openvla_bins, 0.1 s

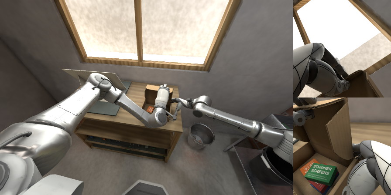R 170 86 733, -70 61 37, -10 -60 79, 104, tips 7 -24 127, 26 124 128, 6 126 127, -11 127 123. L 129 -42 660, 22 -27 94, -11 95 30, 4, tips 17 -42 134, 23 -62 137, 6 -62 136, -11 -61 133. Base. Head 10 43. Camera 1397, 0 -73 -68

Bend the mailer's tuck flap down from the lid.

128 128 128 128 128 128 255 128 128 128 128 129 128 128 128 128 128 128 128 127 127 119 116 126 130 26 128 130 128 128 124 128 128 125 128 128 125 128 128 128 128 128 128
